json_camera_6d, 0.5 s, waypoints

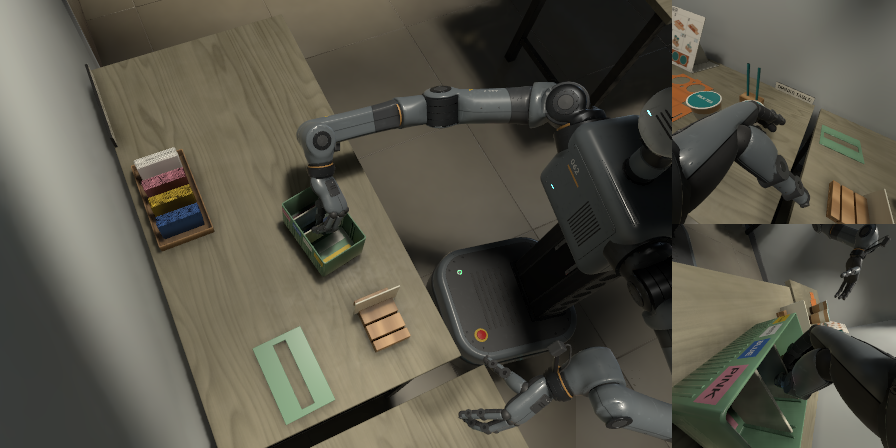R -34 1 1373, -38 68 63, 69 66 -30, 0, tips 17 39 123, 24 54 124, 6 53 124, -13 48 120. L 280 325 1097, -68 -9 73, 43 -85 30, 96, tips 17 13 122, 29 -106 124, 6 -107 125, -18 -107 121. Base. Camera 2158, 6 -40 -91
{"right": {"position": [-0.034, 0.001, 1.373], "rotation": [0.620, -0.315, 0.718, 0.686, 0.661, -0.303], "gripper": 0.000, "thumb": [0.017, 0.039, 0.123], "index": [0.024, 0.054, 0.124], "middle": [0.006, 0.053, 0.124], "ring": [-0.013, 0.048, 0.120]}, "left": {"position": [0.280, 0.325, 1.097], "rotation": [-0.592, -0.518, -0.618, 0.433, -0.851, 0.298], "gripper": 0.096, "thumb": [0.017, 0.013, 0.122], "index": [0.029, -0.106, 0.124], "middle": [0.006, -0.107, 0.125], "ring": [-0.018, -0.107, 0.121]}, "base": [0.000, 0.000, 0.000]}

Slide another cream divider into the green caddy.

{"right": {"position": [-0.034, 0.002, 1.375], "rotation": [0.622, -0.315, 0.717, 0.685, 0.662, -0.304], "gripper": 0.000, "thumb": [0.017, 0.046, 0.120], "index": [0.024, 0.048, 0.122], "middle": [0.006, 0.050, 0.123], "ring": [-0.013, 0.047, 0.120]}, "left": {"position": [0.280, 0.325, 1.097], "rotation": [-0.592, -0.518, -0.618, 0.433, -0.851, 0.298], "gripper": 0.096, "thumb": [0.017, 0.013, 0.122], "index": [0.029, -0.106, 0.124], "middle": [0.006, -0.107, 0.125], "ring": [-0.018, -0.107, 0.121]}, "base": [0.000, 0.000, 0.000]}
